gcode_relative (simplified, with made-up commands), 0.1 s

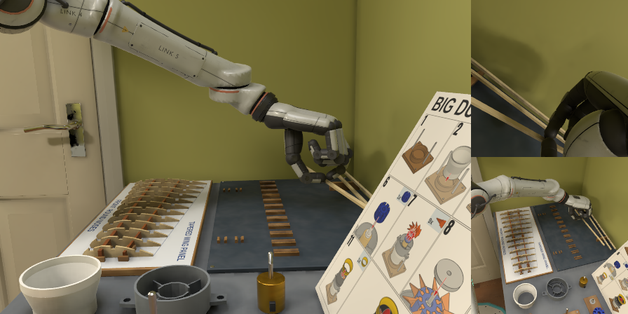R 852 181 58, 23 -20 -95, 94 -21 27, 0, tips 24 55 155, 27 76 157, 9 62 98, -14 57 88, -30 57 79. Base. Camera 535 -631 288, 15 97 -19, 99 -16 -3

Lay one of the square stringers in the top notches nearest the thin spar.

G91 G1 X-23.3 Y3.8 Z0.5 A0.7 B0.9 C-0.3 S0.0
M100 (ring) 0.0 1.0 -1.4
M100 (little) -0.1 0.3 -1.0
